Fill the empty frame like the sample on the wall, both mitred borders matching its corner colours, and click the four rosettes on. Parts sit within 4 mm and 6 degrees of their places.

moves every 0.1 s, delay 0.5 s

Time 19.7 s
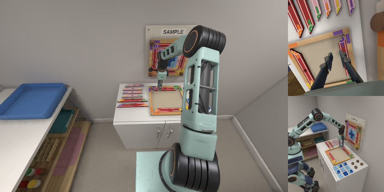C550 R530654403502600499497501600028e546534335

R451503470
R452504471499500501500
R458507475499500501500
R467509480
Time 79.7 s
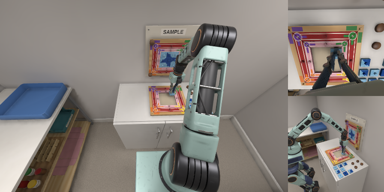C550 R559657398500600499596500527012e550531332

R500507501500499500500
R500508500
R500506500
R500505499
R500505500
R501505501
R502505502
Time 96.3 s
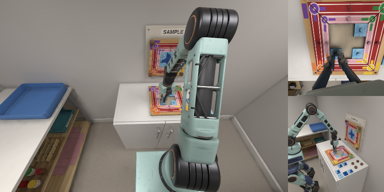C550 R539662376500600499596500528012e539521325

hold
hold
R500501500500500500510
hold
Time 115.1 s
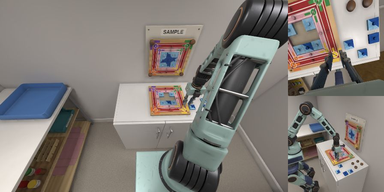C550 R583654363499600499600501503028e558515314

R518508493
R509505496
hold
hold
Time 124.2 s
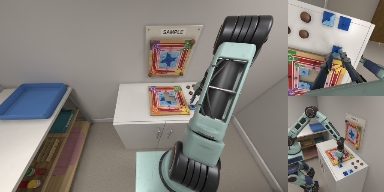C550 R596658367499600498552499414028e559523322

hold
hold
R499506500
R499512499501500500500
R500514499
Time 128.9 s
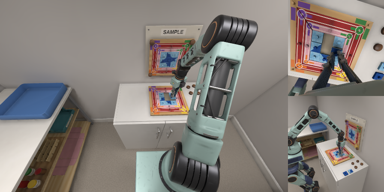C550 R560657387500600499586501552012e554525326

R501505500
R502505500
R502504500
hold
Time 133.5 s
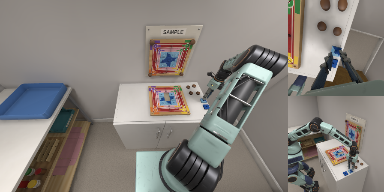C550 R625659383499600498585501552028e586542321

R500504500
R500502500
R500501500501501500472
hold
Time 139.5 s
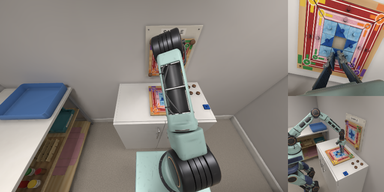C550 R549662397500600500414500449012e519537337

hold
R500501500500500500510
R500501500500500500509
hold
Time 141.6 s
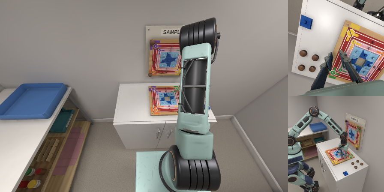C550 R587653383499600500422499438028e541529332

R530511489500496500500
R519508493
R509504497
R503502499500500499500
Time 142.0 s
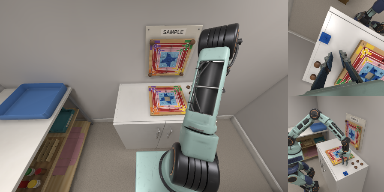C550 R611654373499600499427499432028e556532331

hold
hold
hold
hold
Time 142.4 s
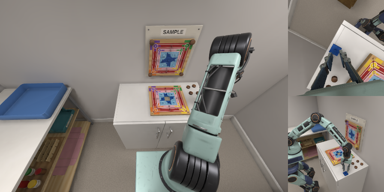C550 R624658368498600499431498428028e566536330

hold
hold
R500506499
R499512498
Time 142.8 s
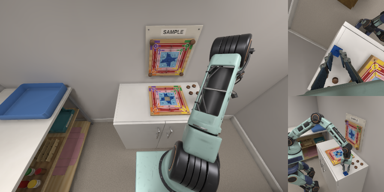C550 R625659368499600499431498428028e566537330

R499514499
R500511500
R501508500
R500505500
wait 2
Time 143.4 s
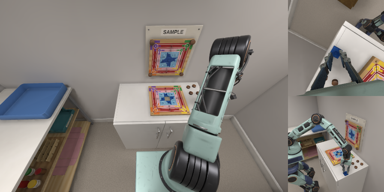C550 R625662367499600499431498428028e567538331

R500501500
R500501500501500500472
hold
hold
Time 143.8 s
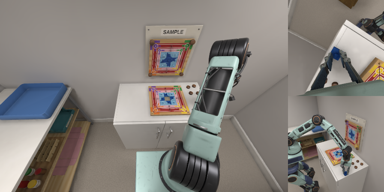C550 R625665367499600499431499428028e568540332

hold
hold
hold
R500493500
R500481500
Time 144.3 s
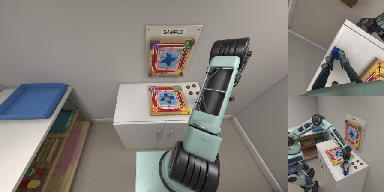C550 R625665367499600500431499428014e568540331

R493475502
R480478505
R465484508
R454488511
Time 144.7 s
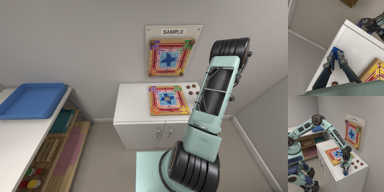C550 R625665367499600500431499428012e568540331

R448492513
R446495514
R447497514
R447499513
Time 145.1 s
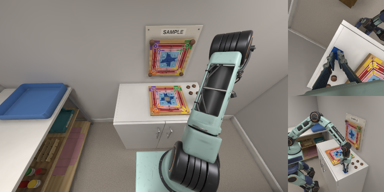C550 R623657368499600500431500428012e563533329

R447500513
R447502513
R446503513
R447503513
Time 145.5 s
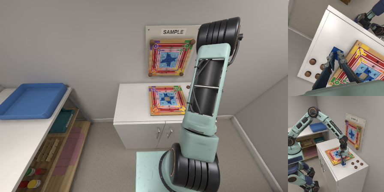C550 R599652374500600500431500428012e549527329

R451505512
R459508510
R470509508
R481508505
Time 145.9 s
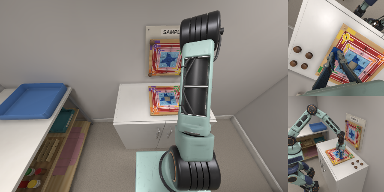C550 R576653380500600500431499428012e535524328

R491505502
hold
R500500500
hold
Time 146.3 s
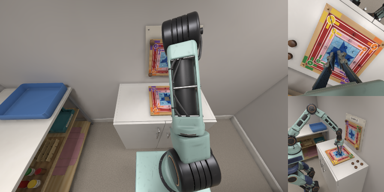C550 R557654385500600499431500428012e524525329

hold
hold
hold
hold
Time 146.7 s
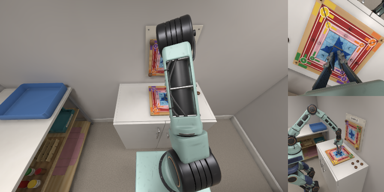C550 R549657386500600499431499428012e521527330

R500504500
R500508500501499500500
R500508500
R500506500
R499505500
R499505500
R500505500
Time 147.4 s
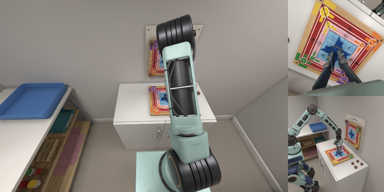C550 R549658387500600500431499428012e521527330

R500505500
R500505500
R500502500
R500501500
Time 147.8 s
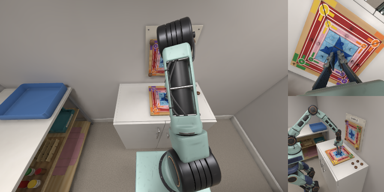C550 R549661387500600500431500427012e522528331

hold
hold
hold
hold
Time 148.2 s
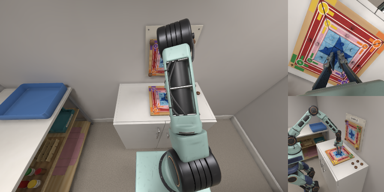C550 R549663386500600500431500427012e522529332

R500500500500500499510
R500500500500500500509
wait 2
R500495500
R500485500
R508480502500497500531
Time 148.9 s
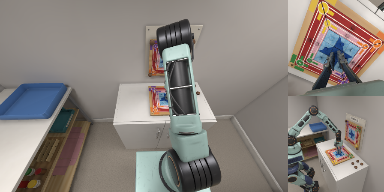C550 R549663387500600500431500427013e522530332

R522484507500492500500
R537490512500484500500
R548493516500475500500
R555495518499470500500
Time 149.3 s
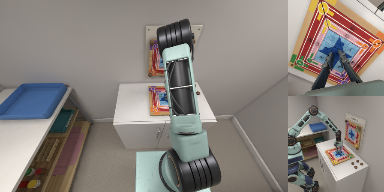C550 R549662386500600500431500427021e522529332

R557498518499470500500
R557500519500469500500
R557502519501469500500
R551506517501472500500
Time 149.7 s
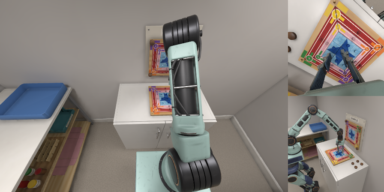C550 R556656389500600501438500421040e528527331

R544510514500474500500
R531511510500480500500
R519509506501488499500
R509505503501494499500
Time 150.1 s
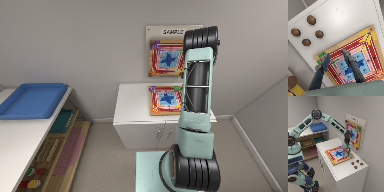C550 R583654397499600499485499401052e546535336

hold
hold
hold
hold
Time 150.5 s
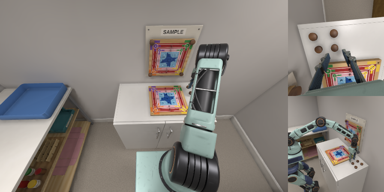C550 R601657403499600498520498402052e561548339

hold
hold
hold
R500508501501500500500
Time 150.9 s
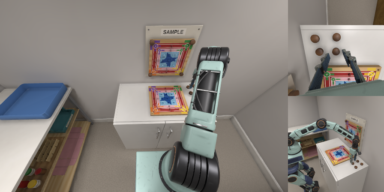C550 R605659404499600499528499404052e563550339

R500515501
R500517500
R500513500
R500509500
R500506500
hold
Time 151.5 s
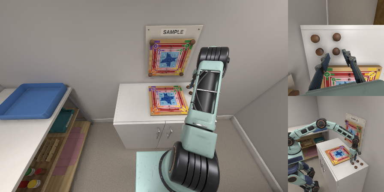C550 R605659404500600499528499404052e563550339

R500500500500501500460
R500500500500501500460
R500500500500500500460
R500500500500500500460
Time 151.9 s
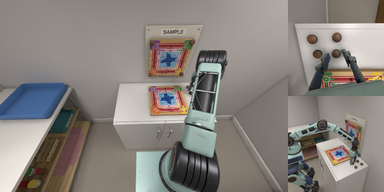C550 R605666404500600499528500404052e563553340

R500500500500500500467
hold
R500498500
R500487500
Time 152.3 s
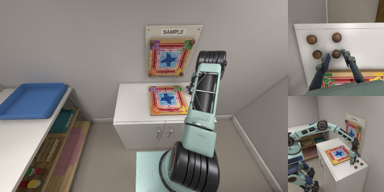C550 R605667404500600499527500404044e563554340

R498476498500499500500
R488473492500496500500
R475476486500492500500
R463482479500486500500
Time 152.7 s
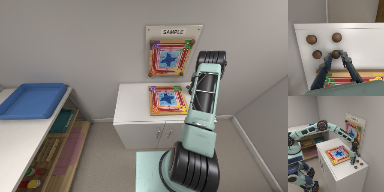C550 R605667404500600499527500404032e563554340

R456488474499482500500
R453492471499480500500
R453495472499480501500
R453497472499480501500
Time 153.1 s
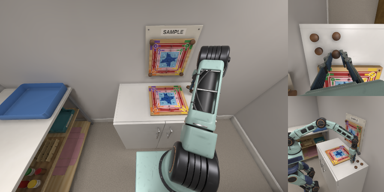C550 R604660404500600500529500404032e561546338

R453498472499480501500
R453499472499480500500
R453500472499480500500
R453501472499480500500
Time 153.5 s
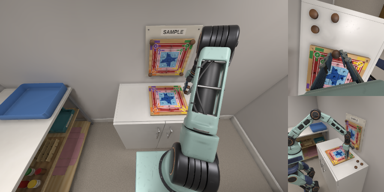C550 R584653392500600501553500415032e551529330

R452501472499480501500
R453502472499480501500
R453503472499480500500
R453504472499480500500
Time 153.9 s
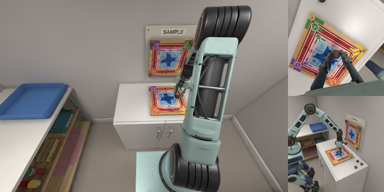C550 R566652381500600500574501433032e543518322

R453505472499480501500
R460508476500482501500
R468511481500485501500
R479510488499490500500
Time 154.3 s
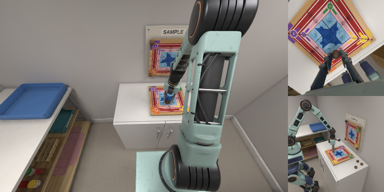C550 R542652367500600500593500462032e536512315

R488507493499495500500
R495503497500498501500
hold
hold
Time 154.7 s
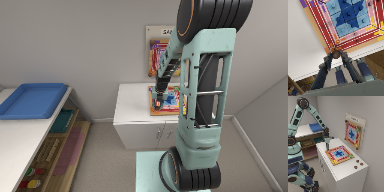C550 R522655356500600500600500492032e528509311

hold
hold
hold
hold
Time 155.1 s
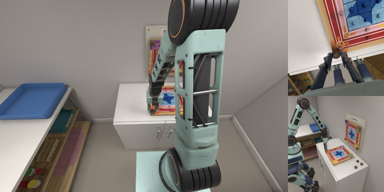C550 R516658352500600499600500502032e525510312

R500502499
R500505499
R500506499
R499505500
R500504500
R500504500
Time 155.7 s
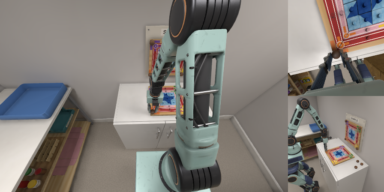C550 R516658352499600499600501502032e526510312

R500504500
R500503500
R500502500
hold
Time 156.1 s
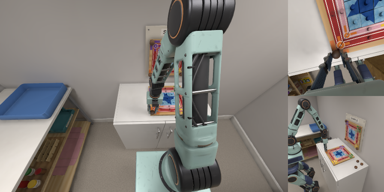C550 R516660352499600499600501502032e525511314

hold
R500500500500500499511
hold
R500501500500500500500
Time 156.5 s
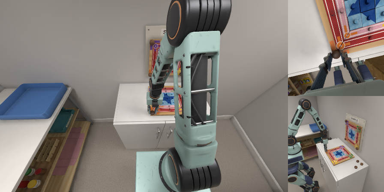C550 R516662352499600499600501502032e525512315

hold
R500496500
R500488500
R500487500
hold
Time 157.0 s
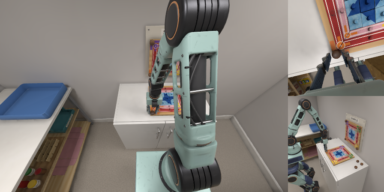C550 R516662352500600499600500502044e524512315

hold
R500500500500500500471
hold
hold
